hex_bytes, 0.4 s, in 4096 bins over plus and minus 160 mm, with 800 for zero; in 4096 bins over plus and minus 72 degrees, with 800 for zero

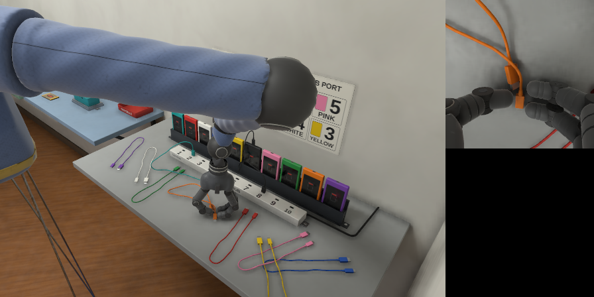R -21 802 825, -6 100 -7, 100 6 1, 15, tips 0 -20 159, 15 18 160, -15 18 160. Base. Camera 1661, 0 54 84, 100 -1 0

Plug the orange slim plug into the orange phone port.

80D805857800800800E60800800800800800800800800800800800800
